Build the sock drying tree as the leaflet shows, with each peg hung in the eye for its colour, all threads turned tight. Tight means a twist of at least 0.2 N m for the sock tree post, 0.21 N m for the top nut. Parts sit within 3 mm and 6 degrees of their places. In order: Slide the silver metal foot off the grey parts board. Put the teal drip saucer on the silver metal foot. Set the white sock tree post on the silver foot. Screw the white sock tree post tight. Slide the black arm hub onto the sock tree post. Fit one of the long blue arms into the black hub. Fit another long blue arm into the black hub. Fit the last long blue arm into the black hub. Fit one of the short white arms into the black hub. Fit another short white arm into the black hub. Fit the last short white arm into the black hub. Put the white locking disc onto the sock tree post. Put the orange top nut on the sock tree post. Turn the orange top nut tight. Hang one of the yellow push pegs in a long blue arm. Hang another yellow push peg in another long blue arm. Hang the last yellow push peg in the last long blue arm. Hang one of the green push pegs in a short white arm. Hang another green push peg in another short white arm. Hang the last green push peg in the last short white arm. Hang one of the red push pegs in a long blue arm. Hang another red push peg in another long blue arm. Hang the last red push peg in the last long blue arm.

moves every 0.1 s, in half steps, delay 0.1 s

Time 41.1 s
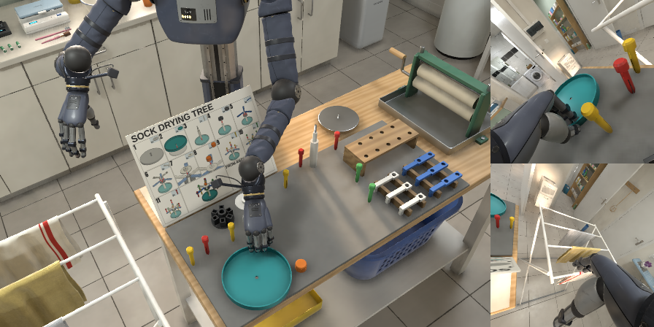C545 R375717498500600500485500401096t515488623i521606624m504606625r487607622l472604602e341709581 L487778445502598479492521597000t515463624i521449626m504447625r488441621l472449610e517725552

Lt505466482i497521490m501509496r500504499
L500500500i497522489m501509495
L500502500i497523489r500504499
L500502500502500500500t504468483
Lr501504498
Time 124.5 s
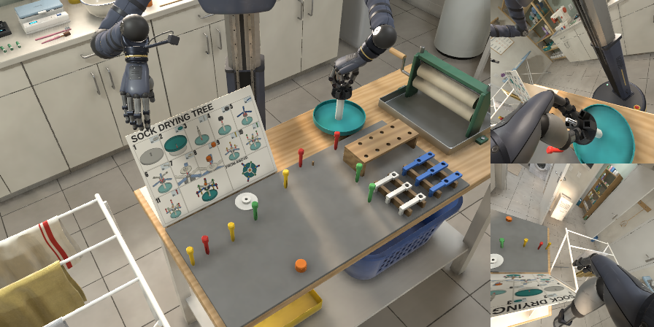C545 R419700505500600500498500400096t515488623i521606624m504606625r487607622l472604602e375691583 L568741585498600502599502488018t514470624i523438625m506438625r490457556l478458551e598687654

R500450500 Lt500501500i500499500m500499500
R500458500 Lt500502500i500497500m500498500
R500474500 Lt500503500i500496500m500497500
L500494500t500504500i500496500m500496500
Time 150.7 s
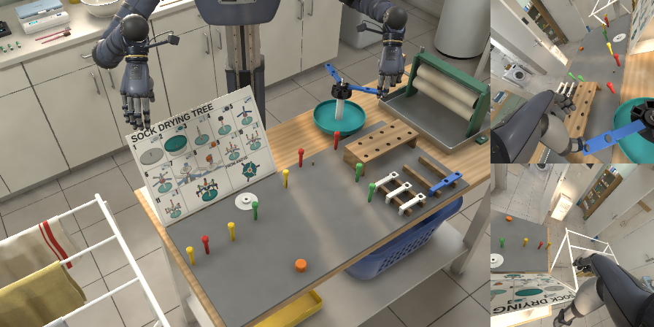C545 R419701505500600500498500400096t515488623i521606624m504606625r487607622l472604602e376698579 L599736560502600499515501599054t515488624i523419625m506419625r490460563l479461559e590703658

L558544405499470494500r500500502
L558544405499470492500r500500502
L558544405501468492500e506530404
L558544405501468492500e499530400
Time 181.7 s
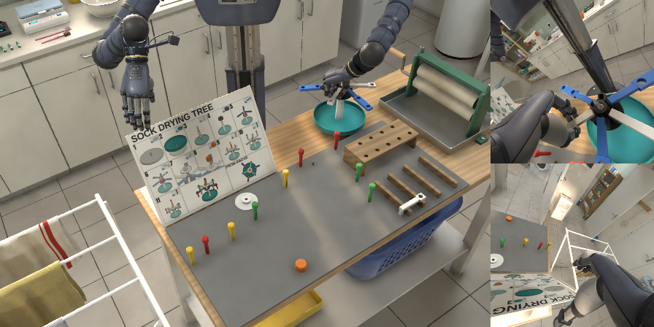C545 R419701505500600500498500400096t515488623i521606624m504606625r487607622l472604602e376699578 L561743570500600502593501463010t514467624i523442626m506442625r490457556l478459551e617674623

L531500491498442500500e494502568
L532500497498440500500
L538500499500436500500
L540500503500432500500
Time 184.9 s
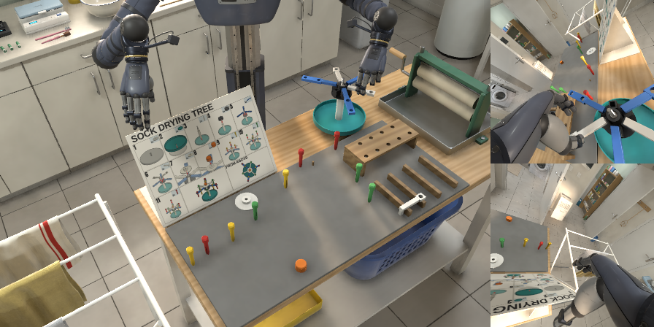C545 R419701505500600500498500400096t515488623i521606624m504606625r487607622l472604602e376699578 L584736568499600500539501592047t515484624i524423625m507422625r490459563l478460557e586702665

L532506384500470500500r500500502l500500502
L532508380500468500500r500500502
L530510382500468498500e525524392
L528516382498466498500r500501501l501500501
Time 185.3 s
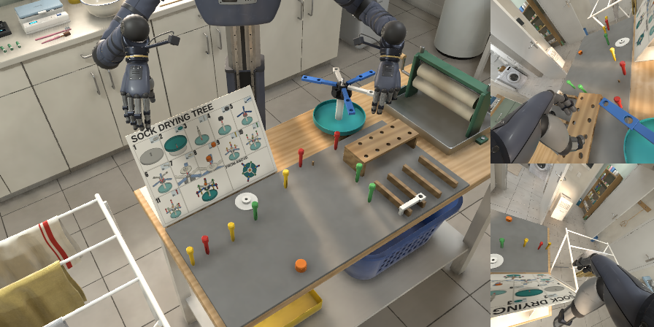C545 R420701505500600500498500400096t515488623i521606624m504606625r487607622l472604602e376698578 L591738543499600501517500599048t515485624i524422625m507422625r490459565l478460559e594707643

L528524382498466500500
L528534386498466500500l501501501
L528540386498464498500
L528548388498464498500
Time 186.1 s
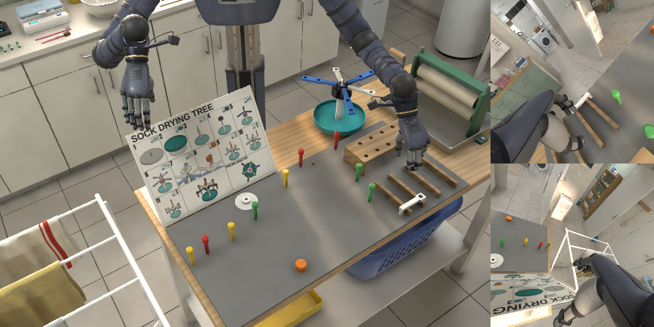C545 R419701505500600500498500400096t515488623i521606624m504606625r487607622l472604602e376698579 L603756495499600500465500594048t515485624i524422625m507422625r490460566l479461560e584714596

L522558404500466500500
L514550427500474498500
L506540454498484498500
L500524480
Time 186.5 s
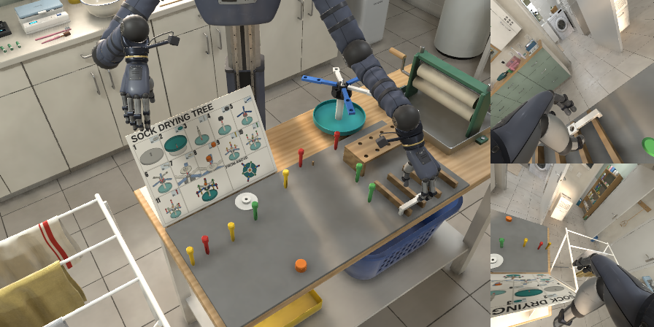C545 R419701505500600500498500400096t515488623i521606624m504606625r487607622l472604602e376698579 L607766479499600500447499585048t515485624i524422625m507422625r490460566l479461560e575709577

L498510496
hold
hold
hold
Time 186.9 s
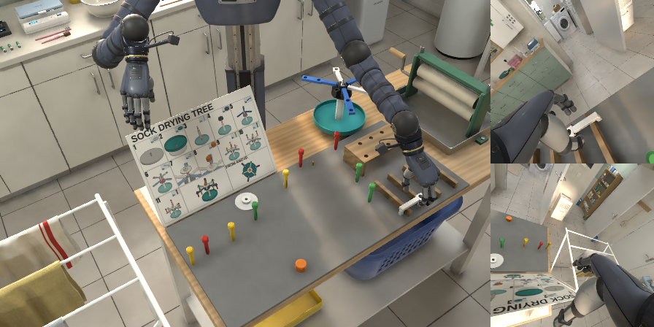C545 R419701505500600500498500400096t515488623i521606624m504606625r487607622l472604602e376698579 L607767478500600500447500585048t515485624i524422625m507422625r490460566l479461560e574708576

hold
L498514500500500498500t500492500i500508500m500509500
L500526502t500488500i500512500m500512500
L500530502t500488500i500512500m500512500
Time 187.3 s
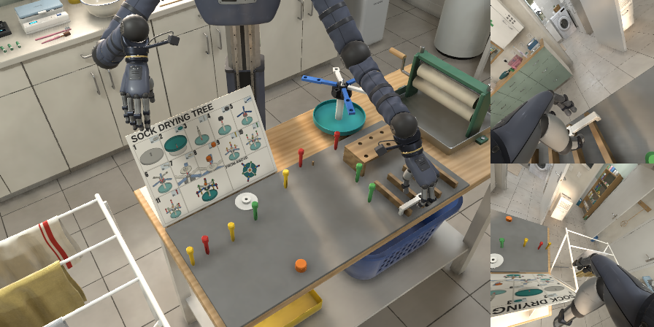C545 R419701505500600500498500400096t515488623i521606624m504606625r487607622l472604602e376698579 L607770478500600500447500585035t515479624i524429626m507429626r490460566l479461560e573709575

L500526500t500489500i500513500m500513500
L498516500t500490500i500506500m500506500
Lt500492500i500506500m500506500
Lt500496500i500504500m500504500
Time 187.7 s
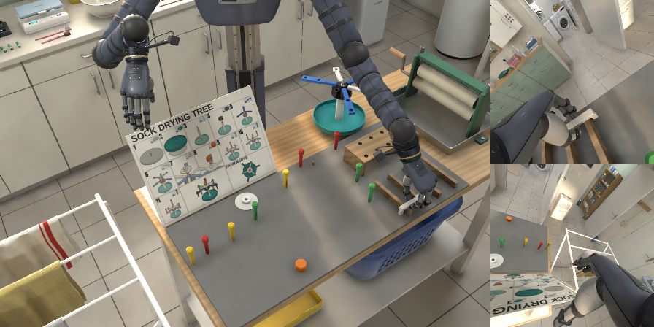C545 R419701505500600500498500400096t515488623i521606624m504606625r487607622l472604602e376698579 L607774478500600500447500585013t515467625i524439626m507439626r490460566l479461560e572708574

Lt500499499i500502499m500502499
Lt500494497i499504498m499504497r500500499l500499499
Lt501488496i499505498m499505497r500500497l500500497
L500484500t501487496l501500497
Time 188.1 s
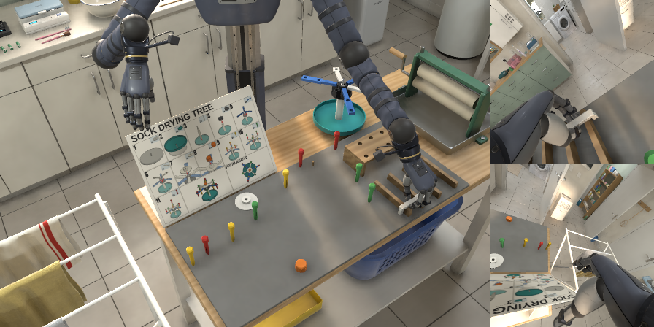C545 R419701505500600500498500400096t515488623i521606624m504606625r487607622l472604602e376698579 L607774478500600500447500585011t515466624i524441625m506441625r490460565l479461559e572708575

L500454502502502500500i499506498r500500497l501500497
L491428511500514500500m500506498r500500497l501499497
L474418528498534498500
L452426544498554496500r500500497l500500498
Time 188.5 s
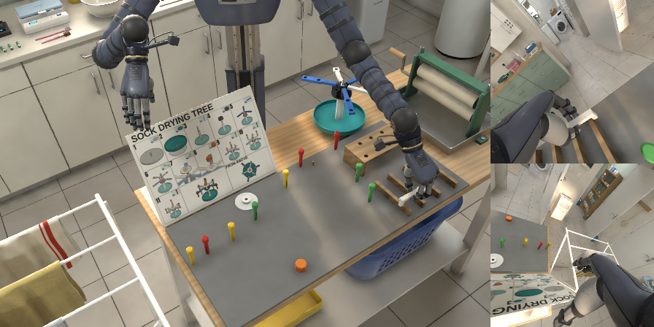C545 R419701505500600500498500400096t515488623i521606624m504606625r487607622l472604602e376698579 L604761481501600499457501590010t515466624i524441625m506441625r490460561l479460555e577711582

L439440555497568494500r500500497l500500498
L433452560495576494500
L430458562495580494500
L431458560494580496500r500499498l500499498
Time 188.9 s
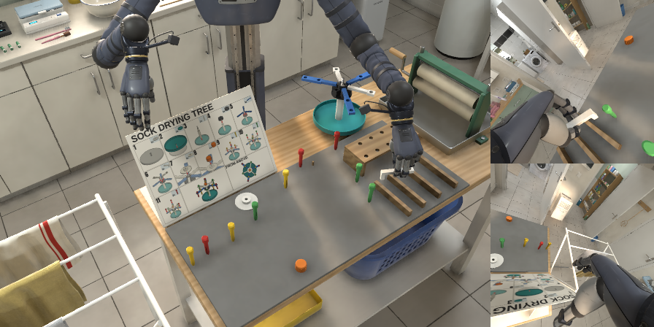C545 R419701505500600500498500400096t515488623i521606624m504606625r487607622l472604602e376698579 L591749493506600494509506599010t515466624i524441625m506441625r490460558l479460553e587712598

L431458560494580497500
L432458562492580499500
L436460567492578501500r499499499l500499499e533480535
L444462571492578501500e526482530
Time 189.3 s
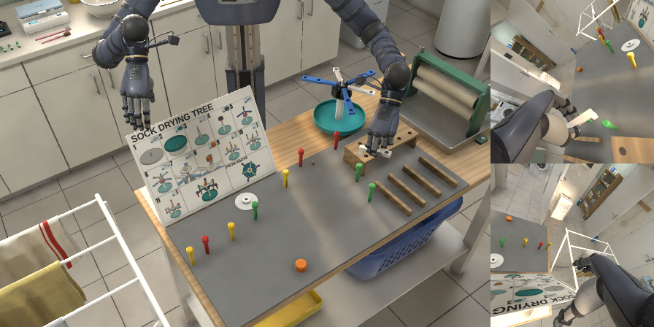C545 R419701505500600500498500400096t515488623i521606624m504606625r487607622l472604602e376698579 L576740506502599485562510578010t515466624i524441625m506441625r490459557l479459551e596707608

L449466574490578503500
L455470578490578505500r500498500
L461474585492580505500
L468478592493580507500
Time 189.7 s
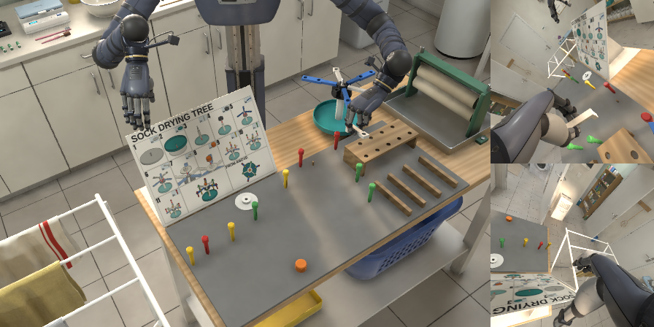C545 R419701505500600500498500400096t515488623i521606624m504606625r487607622l472604602e376698578 L566734523491597480594515530010t515466624i524441625m506441625r490458556l478458551e601703614

L474482596493578509500
L479486601493578509500
L485490605495578510500
L489494607497578512500
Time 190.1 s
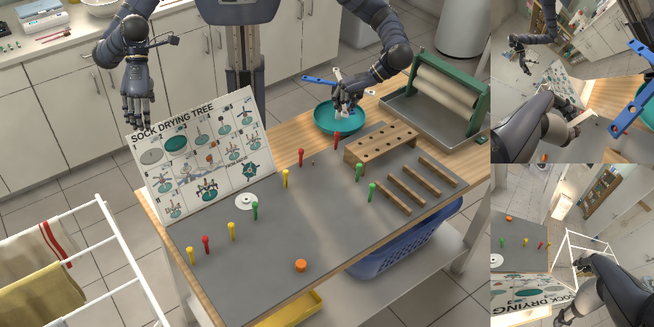C545 R419701505500600500498500400096t515488623i521606624m504606625r487607622l472604602e376698579 L560730545474595485594521473010t515466624i524441625m506441625r490457556l478458551e604699618

L491494608497578512500e533450513
L491494606499576512500e550418506
L491496602501572512500e549410494
L493502580503558510500e531440491
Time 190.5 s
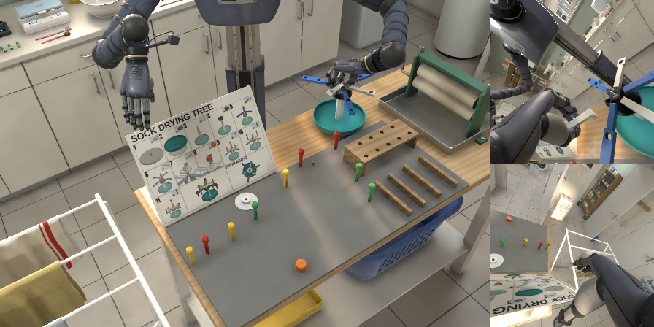C545 R419701505500600500498500400096t515488623i521606624m504606625r487607622l472604602e376698579 L558729568462593501564526428010t515466624i524441625m506441625r490457556l478458551e612685620

L496514548501536506500e509480493
L498518522502516504500e498504498
L499512508502506502500e498506500
hold
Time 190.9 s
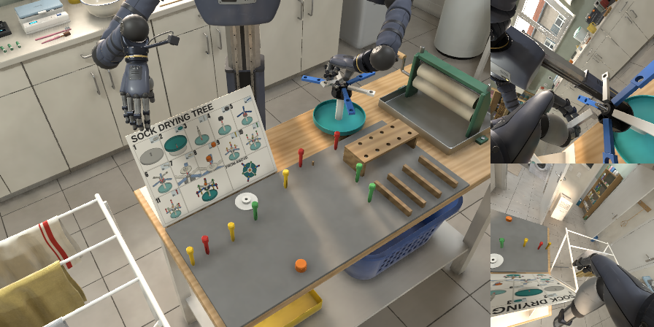C545 R419701505500600500498500400096t515488623i521606624m504606625r487607622l472604602e376699578 L557732575460591508550529418010t515466624i524441625m506441625r490457556l478458551e614683619

hold
hold
L500504500502498500500
L502508500504498498500
L502510500
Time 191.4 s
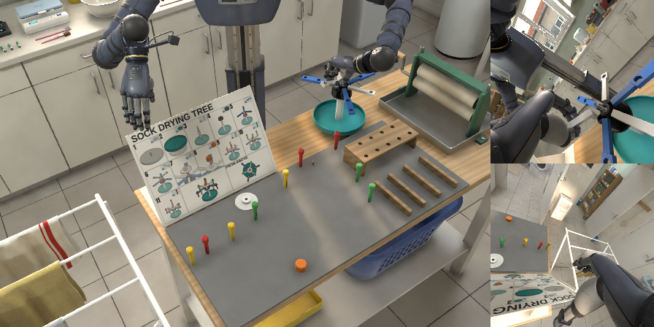C545 R419701505500600500498500400096t515488623i521606624m504606625r487607622l472604602e376699578 L557733575460591509550530419010t515466624i524441625m506441625r490457556l478458551e613684619

L502510500
L500508500
L500506500
hold
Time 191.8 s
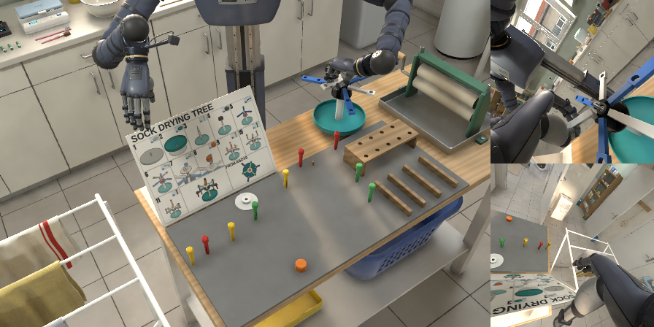C545 R419701505500600500498500400096t515488623i521606624m504606625r487607622l472604602e376699578 L558734575460591510550530419010t515466624i524441625m506441625r490457556l478458551e613685619

L502502500e506486497
L504500500e508478495
L504500500e506482495
L500502500499500494500e504488496
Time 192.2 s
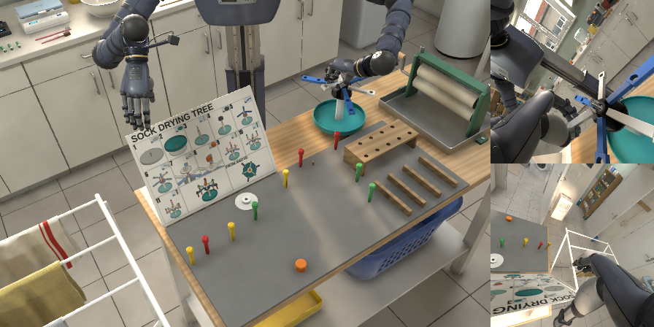C545 R419701505500600500498500400096t515488623i521606624m504606625r487607622l472604602e376698579 L558735575461591510550530419010t515466624i524441625m506441625r490457556l478458551e614682618

L494504501497500486500
L490508503494500477500
L486510503495500469500
L484512503495500465500
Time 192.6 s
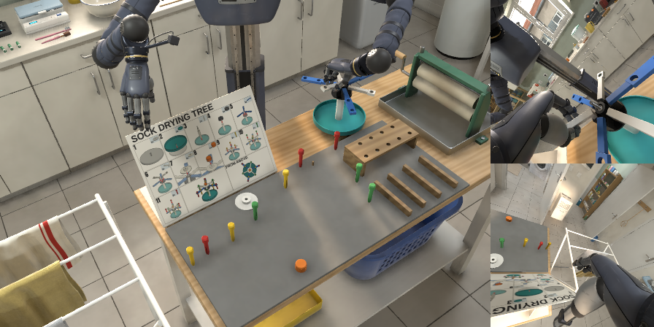C545 R419701505500600500498500400096t515488623i521606624m504606625r487607622l472604602e376698579 L557736575472596507554521418010t515466624i524441625m506441625r490457556l478458551e614681617

L484514503493500463500
L486514503493500469500
L490512501494500477500
L494506501497500488500
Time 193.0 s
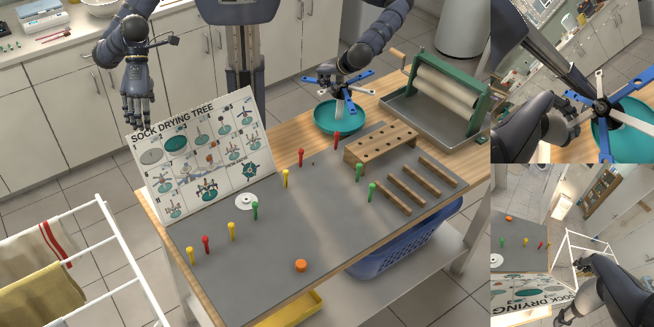C545 R419701505500600500498500400096t515488623i521606624m504606625r487607622l472604602e376698579 L555740575496600503557504418010t515466624i524441625m506441625r490457556l478458551e612685614

hold
hold
hold
Le496510504
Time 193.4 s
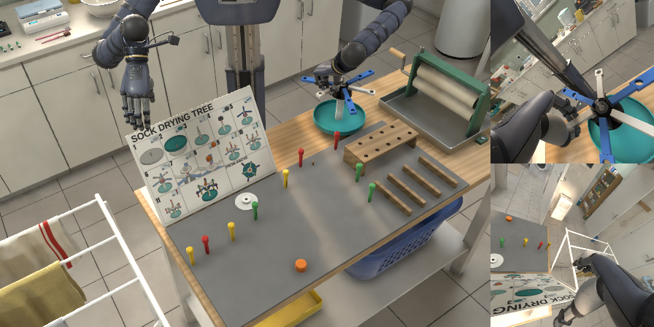C545 R419701505500600500498500400096t515488623i521606624m504606625r487607622l472604602e376698579 L554740575500600502557501418010t515466624i524441625m506441625r490457556l478458551e612686613

Le487528509
Le481540514
Le477542514
hold
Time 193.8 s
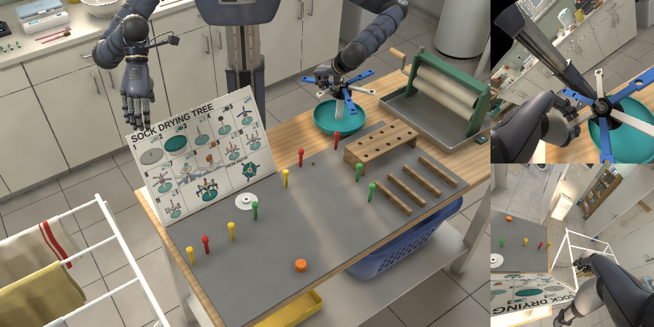C545 R419701505500600500498500400096t515488623i521606624m504606625r487607622l472604602e376698578 L554740575500600502557502418010t515466624i524441625m506441625r490457556l478458551e608693616

hold
hold
hold
hold
L500504502
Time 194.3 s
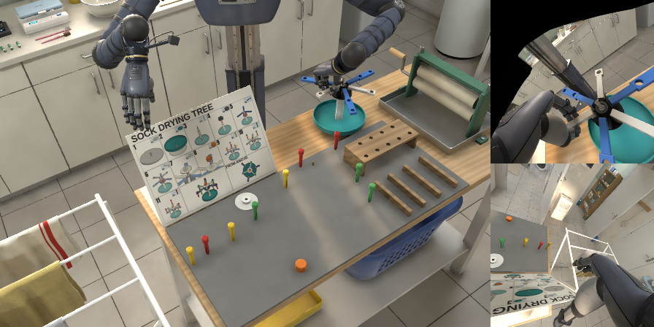C545 R419701505500600500498500400096t515488623i521606624m504606625r487607622l472604602e376698578 L554740575500600502557502418010t515466624i524441625m506441625r490457556l478458551e608694616

L500510502
L500512502e502496500
L502510500500498500500
L507506493500482500500
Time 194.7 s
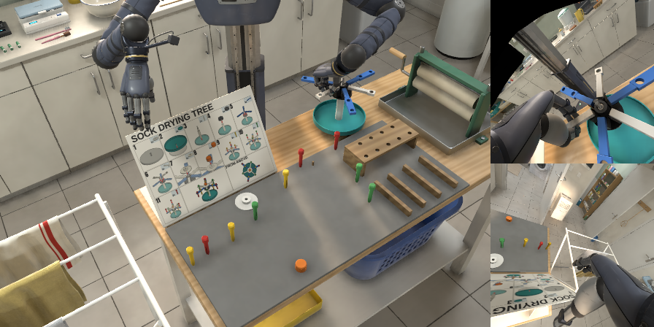C545 R419701505500600500498500400096t515488623i521606624m504606625r487607622l472604602e376698579 L554742576500600502557502418010t515466624i524441625m506441625r490457556l478458551e608693617

L513502485500464500500
L522500480500448500500
L530500478500438500500
L534500479500432500500e513474553
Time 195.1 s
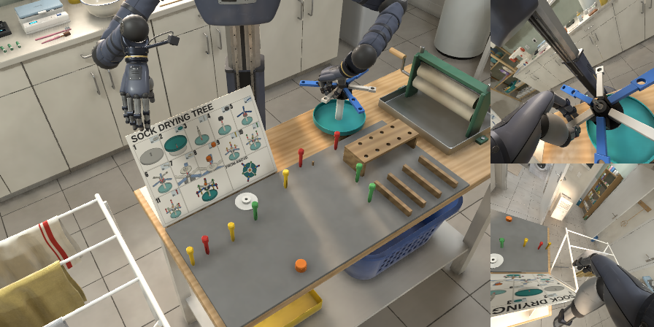C545 R419701505500600500498500400096t515488623i521606624m504606625r487607622l472604602e376698579 L559742571499600502582502443010t515466624i524441625m506441625r490457556l478458551e611688623

L536500483500430500500e505482561
L537500489500428500500e496492570
L539500493500430498500e485504577
L538500499500432498500
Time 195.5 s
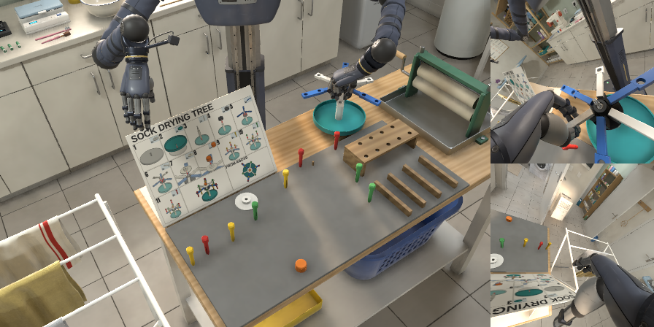C545 R419701505500600500498500400096t515488623i521606624m504606625r487607622l472604602e376699578 L567742568498600502600502492010t515466624i524441625m506441625r490457556l478458551e610687637

L538500503500434500500
L532500507498446500500
L522500506498462498500
L510500503500480498500
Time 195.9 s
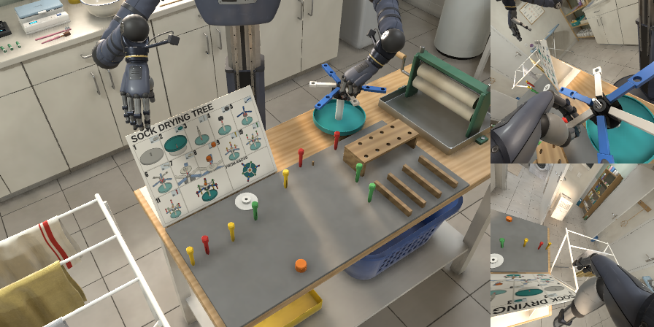C545 R419701505500600500498500400096t515488623i521606624m504606625r487607622l472604602e376698578 L573742569498600500595502532010t515466624i524441625m506441625r490457556l478458551e604690651

L504500500
hold
hold
hold
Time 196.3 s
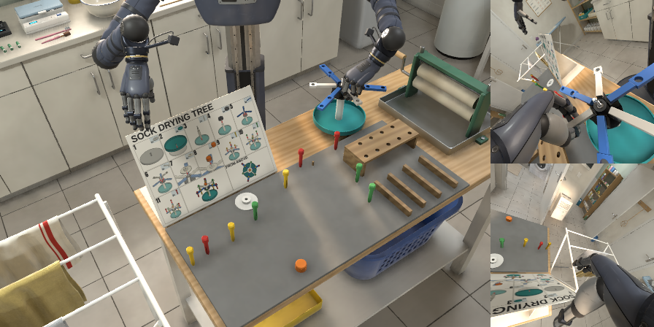C545 R419701505500600500498500400096t515488623i521606624m504606625r487607622l472604602e376698578 L574742569498600501594502535010t515466624i524441625m506441625r490457556l478458551e603691652

hold
Lt502490497
L498498500t501496499i500502499m500502499
Lt500501500i500499500m500499500
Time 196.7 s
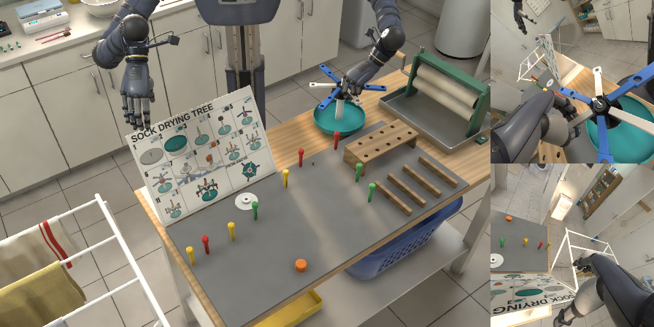C545 R419701505500600500498500400096t515488623i521606624m504606625r487607622l472604602e376698578 L574742569498600501594502535010t516466624i524441625m506441625r490457556l478458551e603690652

Lt500502500i500498500m500498500
Lt500503500i500497500m500497500
L500496500500498500500t500504500i500496500m500496500
L496476496t500510500i500490500m500489500r500501502l500501503
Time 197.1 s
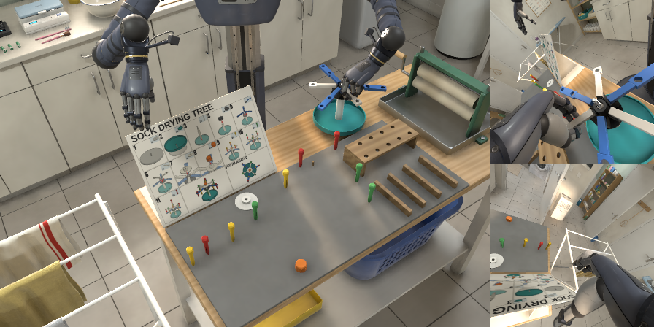C545 R419701505500600500498500400096t515488623i521606624m504606625r487607622l472604602e376698578 L574742569498600501594501535017t515469624i524438625m507438625r490457556l478458551e603690652

L491458487500496500500t500517500i500482500m500482500r500503504
L478464458500492500500t500519500i500480500m500480500r500502506l501502506
L460482428500486500500r500501503l500501504
L448494405500480500500r500500502l500500502
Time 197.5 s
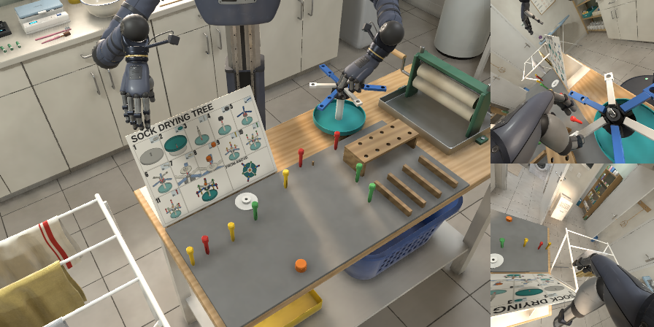C545 R419701505500600500498500400096t515488623i521606624m504606625r487607622l472604602e376698578 L569735561498600501591501541057t515488624i524417625m507417625r490460562l479461556e607689644

L443498395498478500500r500500502l500500502
L441500395498478500500
L439500396498476500500r500500502e489532397
L432504398498476500500r500500502l500500502e462560400
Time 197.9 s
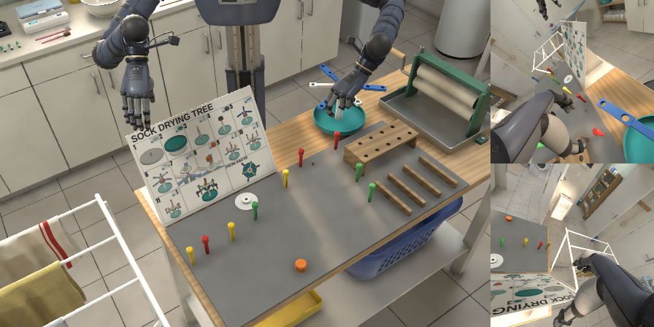C545 R420701505500600500498500400096t515488623i521606624m504606625r487607622l472604602e376698578 L556735539499600501583500555061t515491624i524416625m507415625r490460564l478461558e609692622

L424508399498474500500r500500502e444572403
L418514405498474500500e432570408
L411520410498474500500r500500501l501500500e421566415
L405526418498472500500
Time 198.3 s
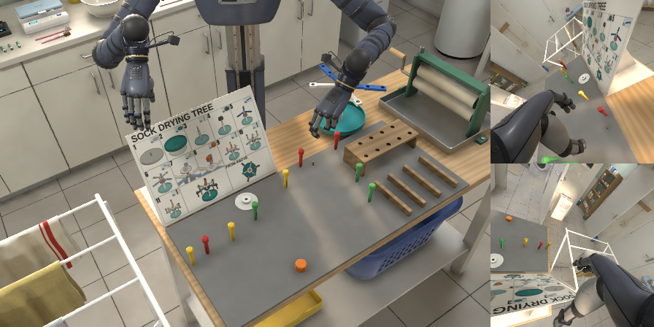C545 R419701505500600500498500400096t515488623i521606624m504606625r487607622l472604602e376698578 L540738519499600501572500570061t515491624i524416625m507415625r490460566l478461559e595706602

L400530425498472500500
L397534437498472500500
L394540445498472500500
L390544450498472500500
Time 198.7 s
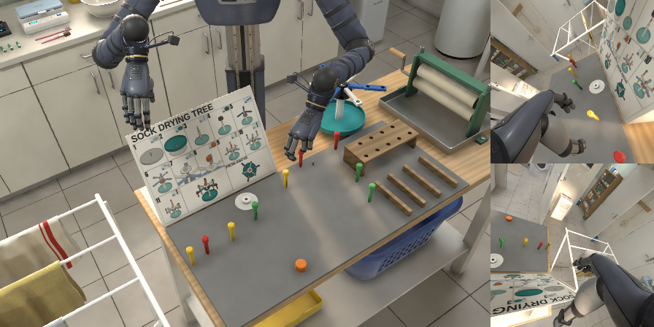C545 R419701505500600500498500400096t515488623i521606624m504606625r487607622l472604602e376698579 L518746505499600501556500583061t515491624i524416625m507415625r490460566l479461559e575716588

L388544454498472500500
L387546458498472498500
L389548458498472498500e399508461
L399558463498474500500e411498466
